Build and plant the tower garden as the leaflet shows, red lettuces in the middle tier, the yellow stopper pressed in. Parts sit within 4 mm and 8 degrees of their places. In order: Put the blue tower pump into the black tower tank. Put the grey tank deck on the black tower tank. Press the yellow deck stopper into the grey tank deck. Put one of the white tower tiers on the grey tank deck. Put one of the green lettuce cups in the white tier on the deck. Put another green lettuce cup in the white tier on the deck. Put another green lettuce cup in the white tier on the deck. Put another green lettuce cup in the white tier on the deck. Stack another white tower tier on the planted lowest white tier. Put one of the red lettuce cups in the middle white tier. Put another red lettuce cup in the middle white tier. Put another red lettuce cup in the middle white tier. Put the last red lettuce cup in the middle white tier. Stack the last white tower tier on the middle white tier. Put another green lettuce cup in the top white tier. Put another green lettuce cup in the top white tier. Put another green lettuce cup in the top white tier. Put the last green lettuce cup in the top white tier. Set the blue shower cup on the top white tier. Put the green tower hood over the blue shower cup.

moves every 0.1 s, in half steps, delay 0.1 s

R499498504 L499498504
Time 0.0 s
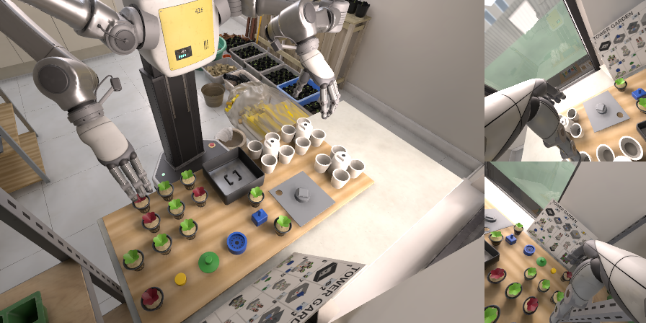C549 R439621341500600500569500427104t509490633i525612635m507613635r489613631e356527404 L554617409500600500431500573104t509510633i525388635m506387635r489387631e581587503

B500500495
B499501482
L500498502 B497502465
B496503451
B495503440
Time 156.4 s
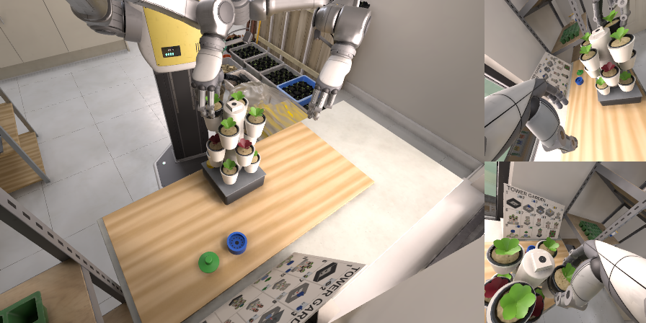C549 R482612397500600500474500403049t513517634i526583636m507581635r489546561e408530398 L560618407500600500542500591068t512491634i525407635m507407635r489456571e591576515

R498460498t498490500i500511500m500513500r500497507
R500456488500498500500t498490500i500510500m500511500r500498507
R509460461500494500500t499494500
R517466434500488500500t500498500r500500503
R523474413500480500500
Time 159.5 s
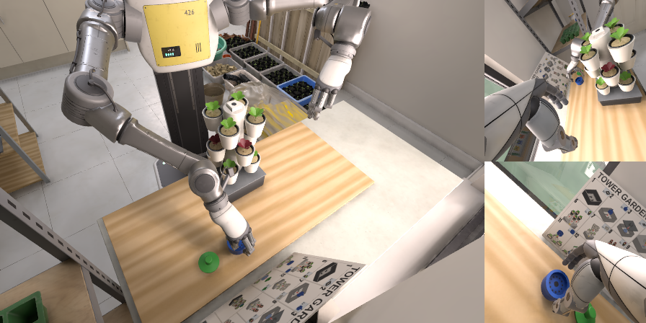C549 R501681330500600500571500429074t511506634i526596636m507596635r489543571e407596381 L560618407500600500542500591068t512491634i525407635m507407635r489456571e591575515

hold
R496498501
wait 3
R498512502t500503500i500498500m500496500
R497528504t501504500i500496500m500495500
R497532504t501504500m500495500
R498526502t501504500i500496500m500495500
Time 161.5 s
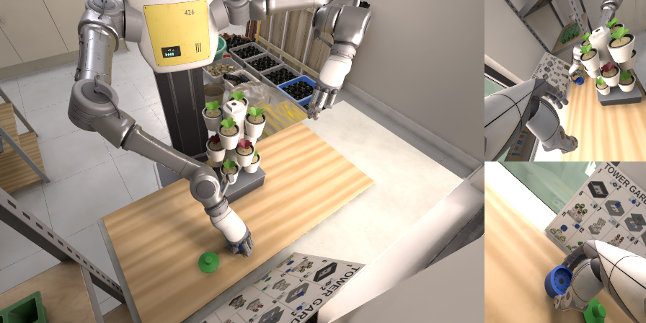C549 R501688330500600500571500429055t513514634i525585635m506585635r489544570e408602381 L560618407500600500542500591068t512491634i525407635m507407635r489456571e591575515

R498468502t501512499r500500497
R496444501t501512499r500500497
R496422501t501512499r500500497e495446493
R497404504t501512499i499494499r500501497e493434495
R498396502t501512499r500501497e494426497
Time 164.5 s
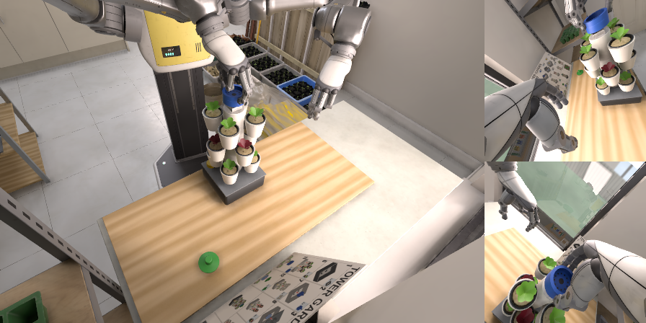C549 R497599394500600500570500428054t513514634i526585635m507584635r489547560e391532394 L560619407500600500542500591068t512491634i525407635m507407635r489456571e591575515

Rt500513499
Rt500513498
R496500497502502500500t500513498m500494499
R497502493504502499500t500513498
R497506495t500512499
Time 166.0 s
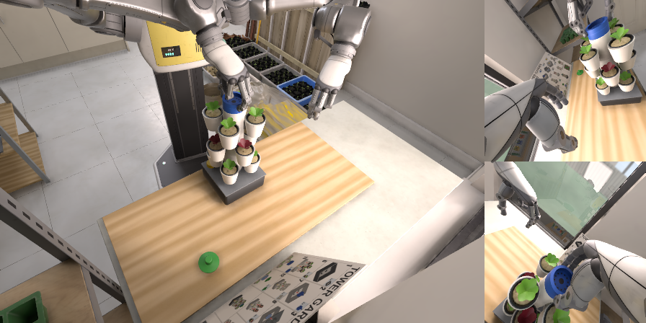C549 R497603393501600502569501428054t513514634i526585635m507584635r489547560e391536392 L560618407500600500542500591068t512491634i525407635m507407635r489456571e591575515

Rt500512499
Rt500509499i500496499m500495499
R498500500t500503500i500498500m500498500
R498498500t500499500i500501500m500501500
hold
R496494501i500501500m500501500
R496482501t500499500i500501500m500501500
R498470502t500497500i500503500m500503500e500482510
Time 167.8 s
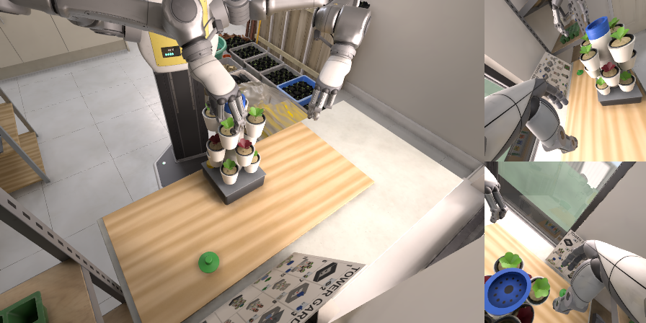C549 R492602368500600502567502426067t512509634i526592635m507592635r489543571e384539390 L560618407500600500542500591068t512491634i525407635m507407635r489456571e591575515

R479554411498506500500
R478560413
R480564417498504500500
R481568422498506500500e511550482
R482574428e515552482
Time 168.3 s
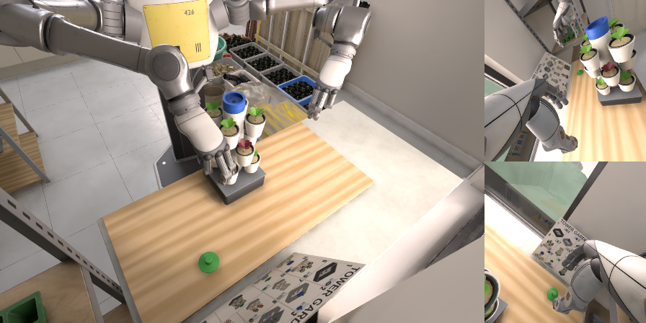C549 R486619341499600502564502423067t512509634i526592635m507592635r489543571e384554384 L560618407500600500542500591068t512491634i525407635m507407635r489456571e591575515

R483580432496504497500e515556482
R486586439496506497500
R487588445
R488594453498504500500
R489598460498506500500
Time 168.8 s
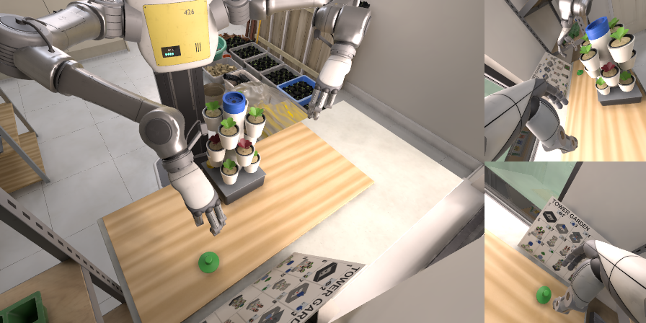C549 R483640324500600501561501421067t512509634i526592635m507592635r489543571e387567380 L560618407500600500542500591068t512491634i525407635m507407635r489456571e591575515

R493602470e528572493
R495604479498504500500e527572496
R496602489e527576496
R497596495498502498500e522570502
R498574500e518558503
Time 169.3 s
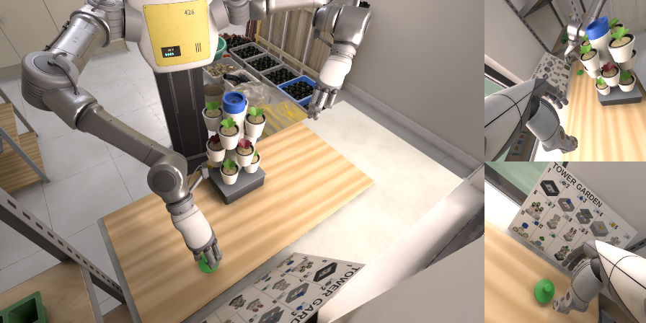C549 R481671316499600501558501418067t512509634i526592635m507592635r489543571e394589378 L560618407500600500542500591068t512491634i525407635m507407635r489456571e591574515

R500546502
R499522504
hold
R497500504
hold
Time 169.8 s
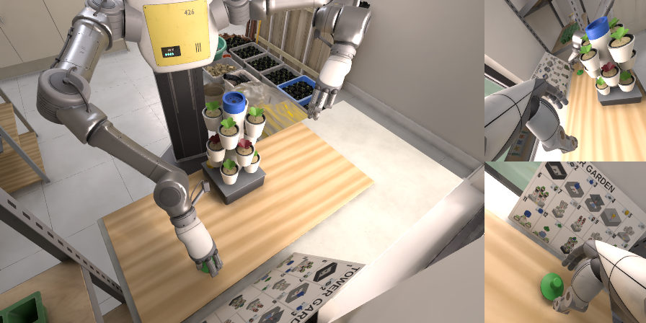C549 R481680316500600500557500418067t512509634i526592635m507592635r489543571e395594379 L560618407500600500542500591068t512491634i525407635m507407635r489456571e591575515

hold
hold
R498512502t500503500i500496500m500496500 L488518508498500500500
R497528504t501504500i500495500m500495500 L480542513498502502500
R499532504i500495500m500495500 L473558518495504503500
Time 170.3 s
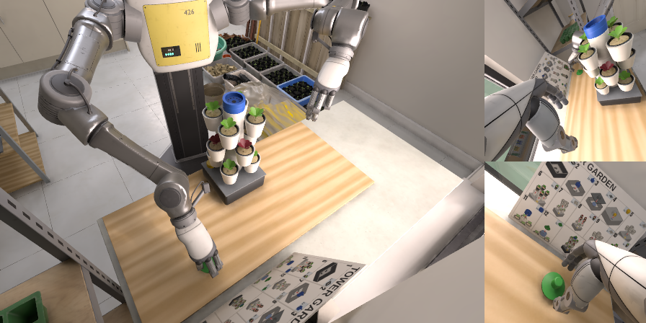C549 R481682316500600500557500418063t512511634i526590635m507590635r489543571e395595379 L558621408500600500542500591068t512491634i525407635m507407635r489456571e591575516

R500524502t501504500i500495500m500495500 L470566519493506503500
R498514502t501504500i500495500m500495500 L470570521491508503500
Rt501504500i500495500m500495500 L470568521491508505500
Rt501504500i500495500m500495500 L470568521493508505500
Rt501504500i500495500m500495500 L470570521493508505500
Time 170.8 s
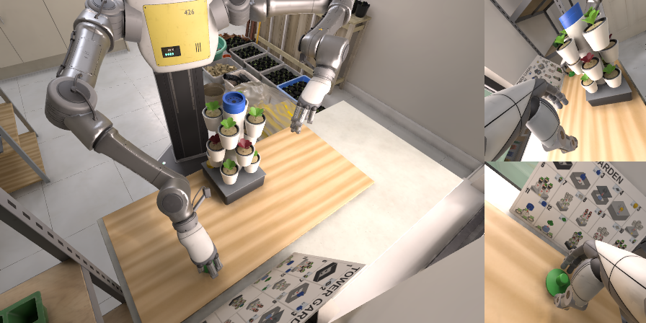C549 R481687316500600500557500418048t513517634i526582635m507582635r489543571e396600379 L550642413496600493549508587068t512491634i525407635m507407635r489456571e592584522

Rt501504500i500495500m500495500 L468572521491508505500
Rt501504500i500495500m500495500 L468570521491508505500
Rt501504500i500495500m500495500 L470570521493508505500
Rt501504500i500495500m500495500 L468570521493508505500
Rt501504500i500495500m500495500 L468568519493506503500
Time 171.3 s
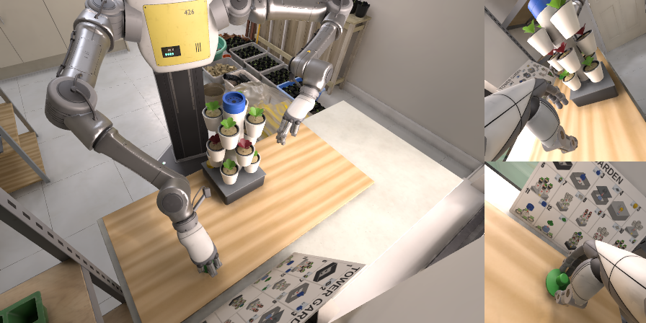C549 R481687316500600500557500418034t514523634i526574635m507574635r489543571e396600379 L542662419490599486555517582068t512491634i525407635m507407635r489456571e592595526

Rt501504500i500495500m500495500 L465566514493506503500
Rt501504500i500495500m500495500 L460558507
Rt501504500i500495500m500495500 L457550501
Rt501504500i500495500m500495500 L457536493
Rt501504500i499494500m500495500 L458522487
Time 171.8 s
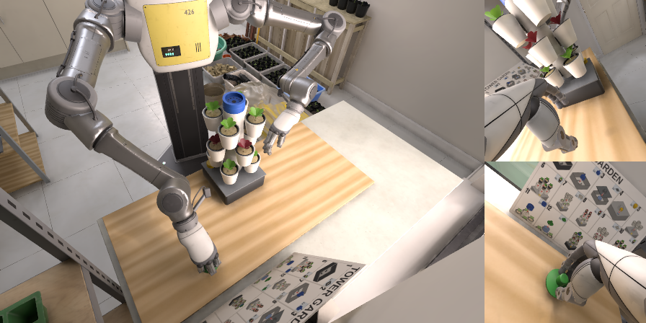C549 R481687316500600500557500418022t515528634i526567636m507567636r489543571e396600379 L533676420489598484556520580068t512491634i525407635m507407635r489456571e590608525

Rt501504500i499494500m500495500 L466512486
Rt501504500i500494500m500494500 L475504490
Rt500501500i500498499m500499499 L479500490
Rt500505499i499497499m500498499 L481498491
Rt501510497i499496498m500497497r500501497 L489498494
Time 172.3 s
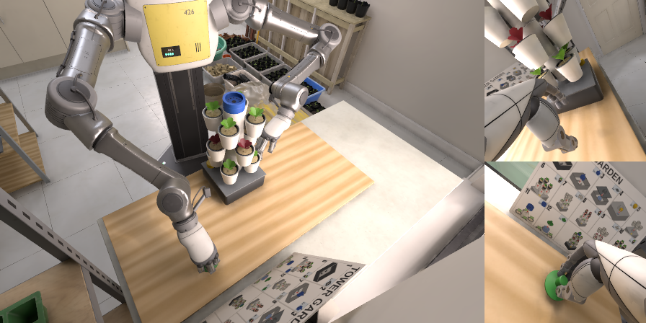C549 R481687316500600500557500418016t515530635i526562636m507562636r489543571e396599379 L526679416489598484556520580068t512491634i525407635m507407635r489456571e587618521

R498496502t501513497i499494498m500495498r500500497
R497484504t501512497r500500497
R497468504t501512497i498493498m500494498r500500497 L498498502
R498442502t501512497r500500497
R498422502t501512497r500500497e497444495
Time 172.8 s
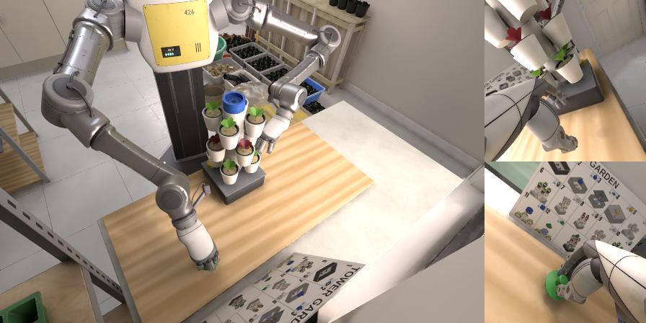C549 R481680316500600500557500418014t516532634i526562636m507562635r489544566e394595379 L525679416489598484556520580068t512491634i525407635m507407635r489456571e587619520

R497404504t501511498m499495498r500501497e495430495
R497394506t501509498i499494498m499496498r500501497e494426499
R500390512t501511497i499493497r500501497
R501392518t501512497m500495498r500501498
R502394527t501512497r500501498
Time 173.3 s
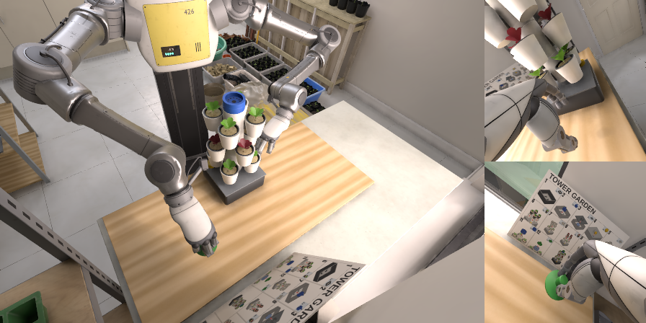C549 R481652318500600500557500418013t515532634i526562636m506561635r489545561e390575379 L525679416489598484556520580068t512491634i525407635m507407635r489456571e587619520

R504396535t501512497r500501499e492438509
R507400544t501512497r500501499e494434513
R508402550t501512497e496438513
R509406556t501512497e495442515
R512410563t501512497e499446516
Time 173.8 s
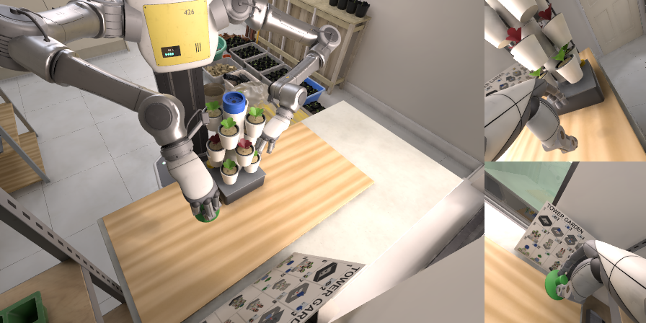C549 R484626330500600500557500418013t515532634i526562635m507561635r489546560e386558382 L525679416489598484556520580068t512491634i525407635m507407635r489456571e587619520

R513416569t501512497e497448518
R514420573t501512497e503448519
R515424578t501512497
R514428584t501512497
R516434588t501512497
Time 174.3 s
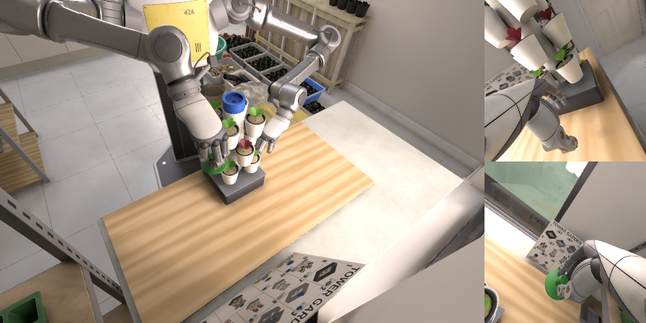C549 R487607347500600500557499418013t515532634i526562635m507561635r489546560e384546387 L525679416489598484556520580068t512491634i525407635m507407635r489456571e587619520

R517438590t501512497
R517442592t501512497e518454523
R518446594t501512497e520454526
R518454598t501512497e524458524
R518460598t501512497e526462525
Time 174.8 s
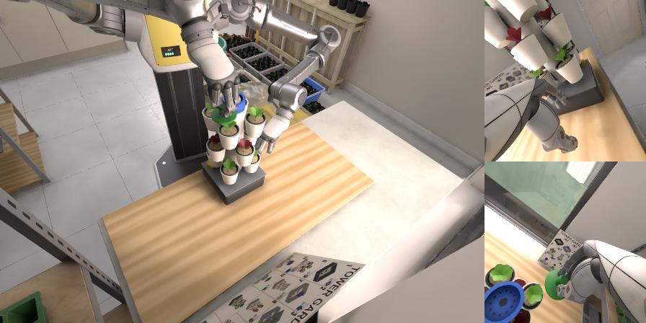C549 R492591372500600500557499418013t515532634i526562635m507561635r489546560e386533393 L525679416489598484556520580068t512491634i525407635m507407635r489456571e587619519

R517468594t501512497
R516480586t501512497
R510498561t501512497
R504516535t501512497
R500528514t501512497
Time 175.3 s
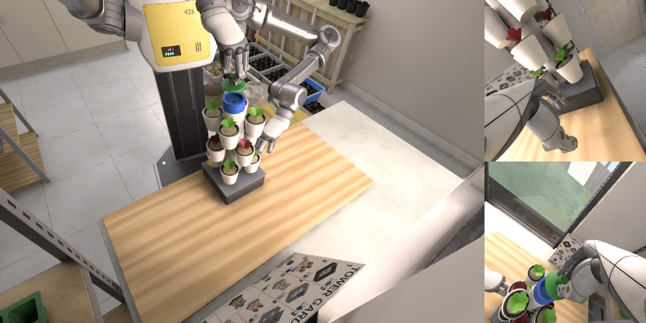C549 R497587393500600500557500418013t515532634i526562635m507561635r489546560e393525399 L525679416489598484556520580068t512491634i525407635m507407635r489456571e587619519

R497532504t501512496
R496520501t501512496
Rt501512497
Rt501512497
Rt501512497
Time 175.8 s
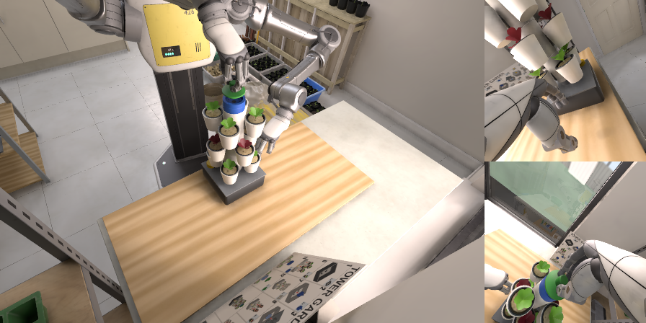C549 R497592394500600500557500418013t516532634i526562635m507561635r489546560e394527397 L525679416489598484556520580068t512491634i525407635m507407635r489456571e587619519

Rt501512497
Rt501512497 L492498497
Rt501512497 L489498494
Rt501512497 L489498496
Rt501512497 L490498496
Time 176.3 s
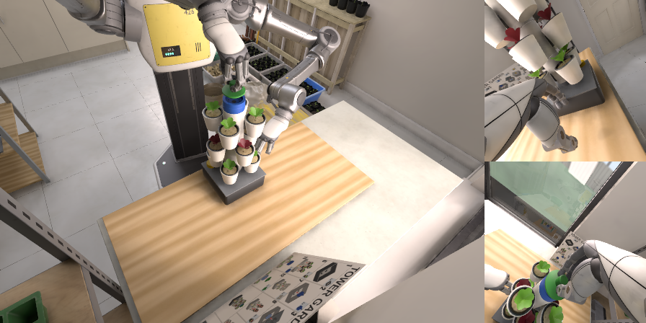C549 R497592394500600500557500418013t516532634i526562635m507561635r489546560e394527397 L524679415489598484556520580068t512491634i525407635m507407635r489456571e587620518

Rt501512497
Rt501512497 L494500499
Rt501512497 L494500499i501498500
Rt501512497 Li501497500
Rt501512497m500496498 L501500504i502496500
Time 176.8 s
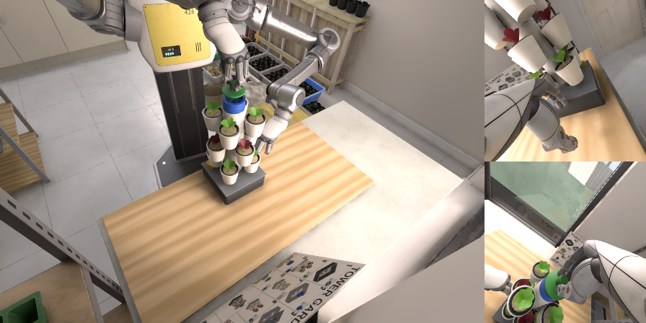C549 R497592394500600500557500418013t516532634i526562635m507561635r489546560e394527397 L523679414489598484556520580066t512491634i525410635m507407635r489456571e586621518

Rt501512497 L507500509
Rt501512497 L505498507i501496500
Rt501512497 Li499500500
Rt501512497 Li499501500
Rt501512497
Rt501512497 Li500501500
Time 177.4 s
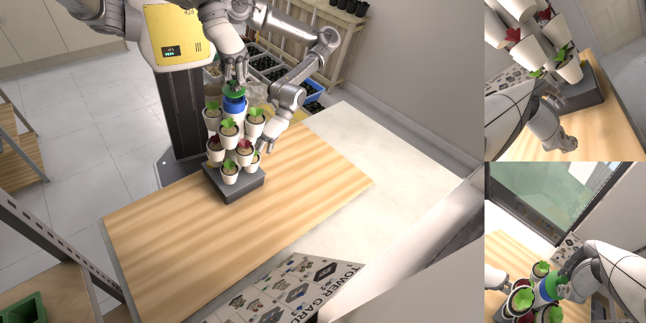C549 R497592394500600500557500418013t516532634i526562635m507561635r489546560e394527397 L524679415489598484556520580068t512491634i526407635m507407635r489456571e587620519

Rt501512497 L494498499
Rt501512497 L489498496
Rt501512497 L489498494
Rt501512497 L490500496
Rt501512497 L490500496
Rt501512497 L490500496i501496500
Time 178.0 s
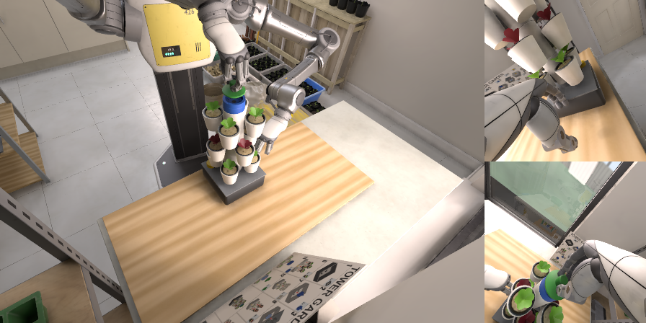C549 R497592394500600500557500418013t516532634i526562635m507561635r489546560e394527397 L523679414489598484556520580066t512491634i525411635m507407635r489456571e586621518

Rt501512497 Li501495500
Rt501512497 L492500499i501493500
Rt501512497 Li501492500
Rt501512497 Li501491500
Rt501512497 Li501490500
Rt501513497 Li502489500
Rt501513497 L498502502i502488500
Rt501512497 L510502512i502487499
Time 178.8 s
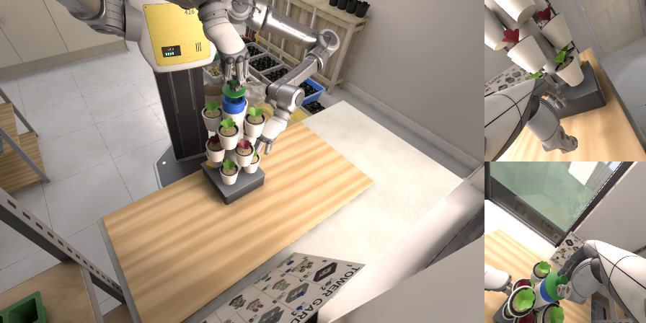C549 R497592395500600500557500418013t516532634i526562635m507562635r489546560e394527397 L522679414489598483556520580065t512491634i525412635m507407635r489456571e586622517

Rt501512497 L527500523i502487499
Rt501512497 L537494531
Rt501512497 L541490533i499504500
Rt501512496 L541484531i499508501
Rt501512496 L538478529i499508501
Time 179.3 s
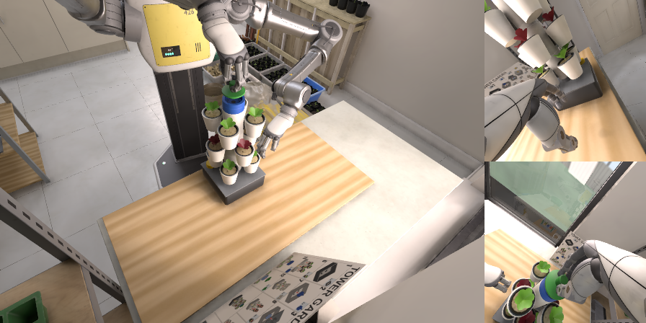C549 R497592394500600500557500418013t516532634i526562635m507562635r489546560e394527397 L531678420489598484556520580070t512491634i527401635m507407635r489456571e589611526

Rt501512497 L534470528e510434522
Rt501512497 L532462526e509428520
Rt501512497 L536452528
Rt501512497 L536444528
Rt501512497 L530450525
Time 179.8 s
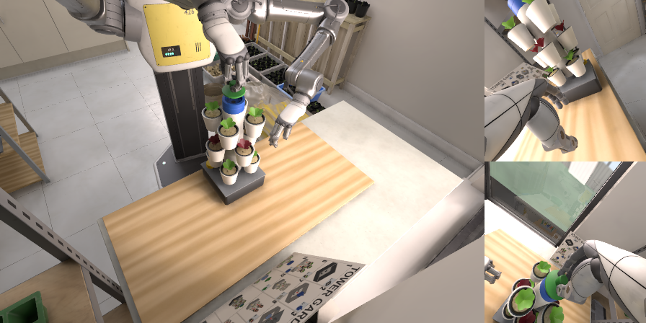C549 R497592394500600500557500418013t516532634i526562635m507562635r489546560e394527397 L542668428489598483556520580068t512491634i526407636m507407635r489456571e591591534

Rt501512497 L521464518
Rt501512497 L510480510
Rt501512497
Rt501512497
Rt501512497
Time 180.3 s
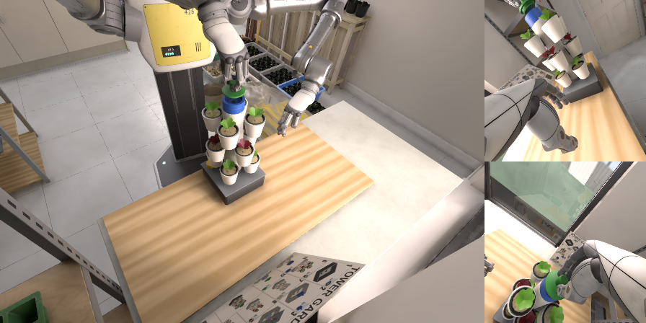C549 R497592394500600500557500418013t516532634i526562635m507562635r489546560e394527397 L547661431489598484556520580067t512491634i526407636m507407635r489456571e590584536

Rt501512497
R497500495t501512497
R496502489502500498500t501512497
R495502491t501512497
Rt501512497
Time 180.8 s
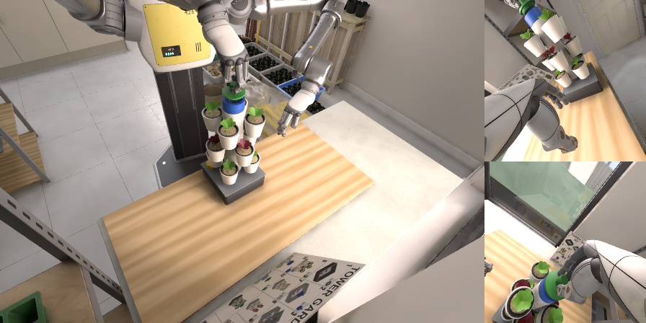C549 R497593393500600501557501418013t516532634i526562635m507562635r489546560e393528397 L547662431489598484556520580067t512491634i526407636m507407635r489456571e590584536

Rt501512497
Rt501512497
Rt501512497
R496502499t501512497
R496508499t501512497
R496510501t501512497
R497508504498500500500t501512497
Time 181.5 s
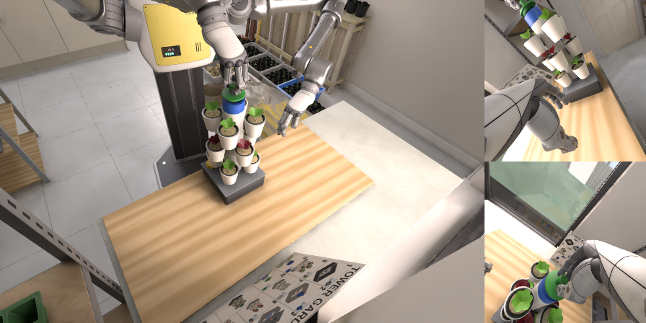C549 R497594392501600501557501418013t516532634i526562635m507562635r489546560e393529396 L546662431489598484556520580067t512491634i526407636m507407635r489456571e590584536

R497508504t501512497
R497510504t501512497e506502499
R496510501t501512497
R496506501t501512497
R496504501t501512496
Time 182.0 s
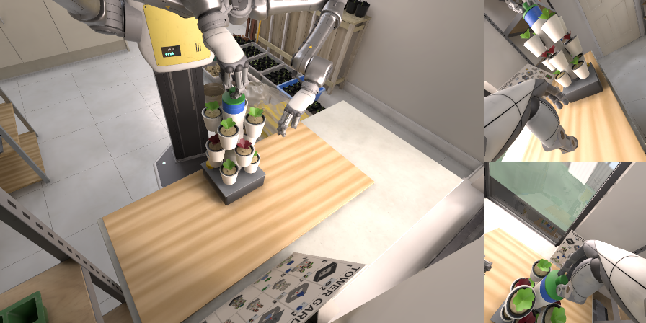C549 R497597393501600500557500418013t516532634i526562635m507562635r489546560e394530396 L547662431489598484556520580067t512491634i526407636m507407635r489456571e590584536

Rt501513497
Rt501512497
Rt501512497
R498498502t501512497
Rt501512497
Rt501512497
Rt501513497
Rt501513497
Rt501513497
Rt500508498i499496499m500497499
R496498499t500501500i500499500m500499500
Rt500499500i500501500m500501500
R496496501
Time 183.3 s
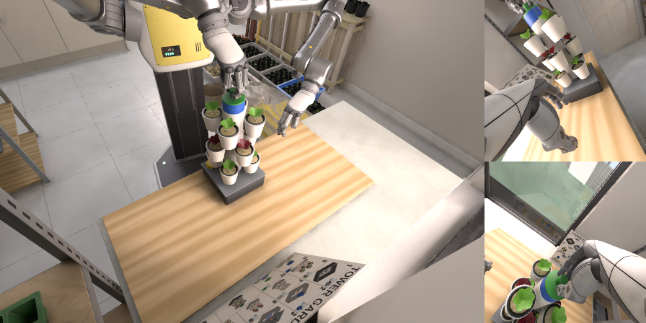C549 R497596393501600500557500418015t515531634i526563636m507562636r489546560e394530396 L546662431489598484556520580067t512491634i526407636m507407635r489456571e590584536

R498490502t500499500i500501500m500501500
R498480502i500501500m500501500
R496472501t499496500i500504500m500504500
R490470498t499495500i500508500m500509500r500498504
R480474488t500497500r500497507
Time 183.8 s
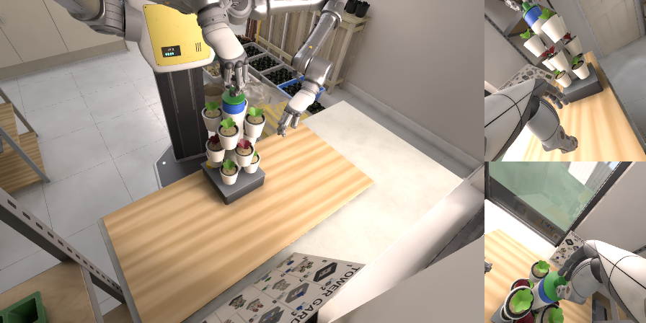C549 R497593393501600500557500418019t515530634i526565636m507564635r489546560e393528397 L547662431489598484556520580067t512491634i526407636m507407635r489456571e590584536

R460482471t500500499i499504500r500498508
R441490453t500502500r500499506
R425496443t500503500r500500504e426514496
R415498437r500500503e421516499
R415498437e421520501
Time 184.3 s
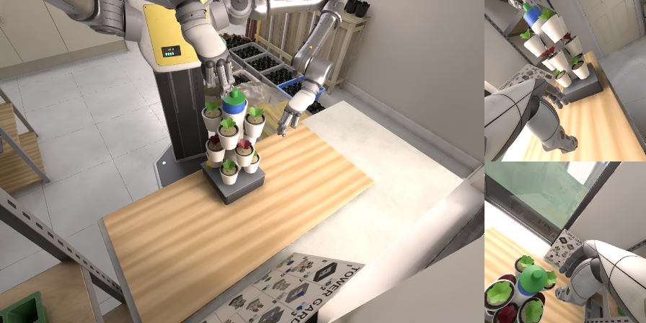C549 R485589383501600501557500418028t515528634i525572636m507572636r489543569e379529396 L546662431489598484556520580067t512491634i526407636m507407635r489456571e590584536

R417500437500500502500
R418502435
R417500437
R417502439
R426502445e449516512
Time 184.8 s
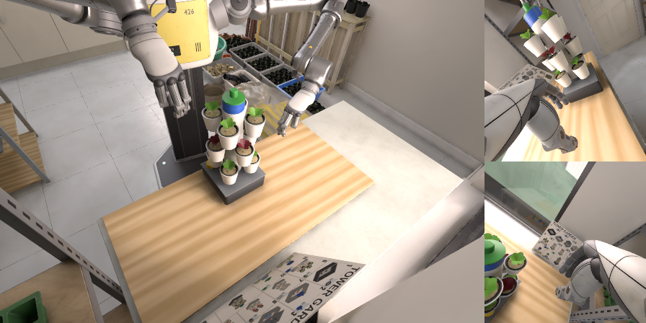C549 R460590364500600501557500418026t515529634i525572636m507572636r489544571e354537398 L547662431489598484556520580067t512491634i526407636m507407635r489456571e590584536

R444502458
R466498476
R486498489
hold
hold
